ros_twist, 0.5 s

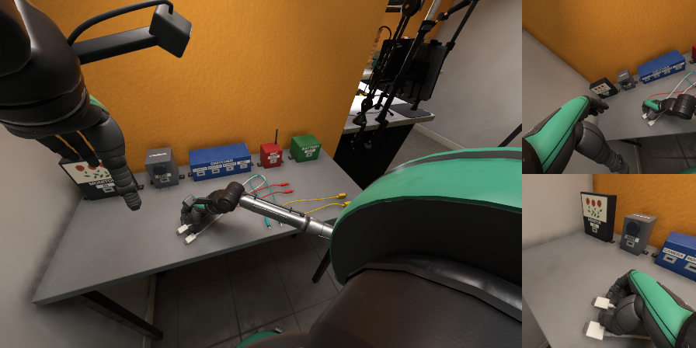R 491 -97 15, 0 53 -85, 100 -1 -1, 15, tips 15 25 124, 15 68 125, 6 43 75, -10 40 67, -22 39 60. L 363 -32 362, 0 0 -100, -100 0 0, 96, tips 15 12 123, 21 -106 124, 4 -106 125, -13 -107 122, -28 -104 102. Base. Head -39 39. Camera 88 -54 549, 57 -49 -67, -63 -78 3

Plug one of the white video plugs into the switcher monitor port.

right_twist: {linear: {x: 0.001, y: 0.000, z: -0.008}, angular: {x: 0.00, y: 0.00, z: 0.00}}
right_gripper: {position: 0.015}
right_thumb: {thumb_x: 0.000, thumb_y: 0.000, thumb_z: 0.000}
right_index: {index_x: 0.000, index_y: 0.000, index_z: 0.000}
right_middle: {middle_x: 0.000, middle_y: 0.000, middle_z: 0.000}
right_ring: {ring_x: 0.000, ring_y: 0.000, ring_z: 0.000}
right_little: {little_x: 0.000, little_y: 0.000, little_z: 0.000}
left_twist: {linear: {x: 0.000, y: 0.000, z: 0.000}, angular: {x: 0.00, y: 0.00, z: 0.00}}
left_gripper: {position: 0.096}
left_thumb: {thumb_x: 0.000, thumb_y: 0.000, thumb_z: 0.000}
left_index: {index_x: 0.000, index_y: 0.000, index_z: 0.000}
left_middle: {middle_x: 0.000, middle_y: 0.000, middle_z: 0.000}
left_ring: {ring_x: 0.000, ring_y: 0.000, ring_z: 0.000}
left_little: {little_x: 0.000, little_y: 0.000, little_z: 0.000}
cmd_vel: {linear: {x: 0.000, y: 0.000}, angular: {z: 0.000}}
head: {pan: 0.00, tilt: 0.00}
